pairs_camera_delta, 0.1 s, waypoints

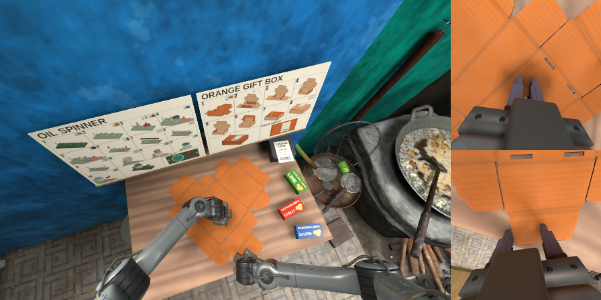R 81 469 860, 5 33 94, 57 -79 24, 55. L 1 307 930, 21 42 89, -8 91 -41, 16. Base. Head -12 66. Camera 1842, 0 -41 -91

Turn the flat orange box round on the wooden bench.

R: position x=+38 y=-23 z=+11 rotation rx=+0.3 ry=-4.9 rz=-11.8 grip=-1 | L: position x=+0 y=-1 z=+3 rotation rx=+0.0 ry=-5.2 rz=-11.7 | base forward=+0 left=+0 turn_left=+0.0 | head pan=+0.3 tilt=+0.0
